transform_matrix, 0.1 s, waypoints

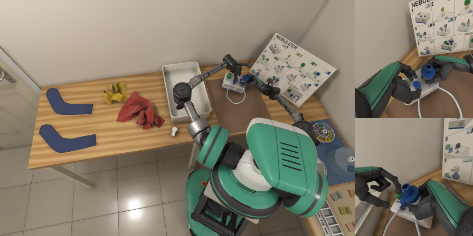R 645 225 947, -28 88 -38, 96 29 -1, 2, tips 16 36 122, 17 61 124, 6 45 63, -10 43 55, -22 42 51. L 624 263 995, -5 -30 -95, -99 -9 8, 32, tips 15 -24 124, 23 -70 125, 6 -70 125, -10 -40 66, -22 -39 60. Base. Camera -311 203 1997, 42 22 -88, 48 -88 1
right matrix: -0.102 0.956 -0.276 0.645 0.363 0.294 0.884 0.225 0.926 -0.010 -0.377 0.947; gripper: 0.002; thumb: 0.016 0.036 0.122; index: 0.017 0.061 0.124; middle: 0.006 0.045 0.063; ring: -0.010 0.043 0.055; little: -0.022 0.042 0.051
left matrix: 0.105 -0.993 -0.046 0.624 -0.951 -0.086 -0.298 0.263 0.292 0.075 -0.953 0.995; gripper: 0.032; thumb: 0.015 -0.024 0.124; index: 0.023 -0.070 0.125; middle: 0.006 -0.070 0.125; ring: -0.010 -0.040 0.066; little: -0.022 -0.039 0.060
base: 0.000 0.000 0.000

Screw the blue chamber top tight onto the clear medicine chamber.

right matrix: -0.089 0.962 -0.260 0.648 0.358 0.274 0.893 0.218 0.930 -0.013 -0.368 0.948; gripper: 0.000; thumb: 0.016 0.036 0.121; index: 0.017 0.060 0.123; middle: 0.006 0.045 0.062; little: -0.021 0.041 0.052
left matrix: 0.097 -0.994 -0.048 0.624 -0.953 -0.079 -0.292 0.262 0.286 0.074 -0.955 0.995; gripper: 0.031; index: 0.024 -0.070 0.126; middle: 0.006 -0.070 0.126; ring: -0.010 -0.040 0.067; little: -0.021 -0.039 0.060
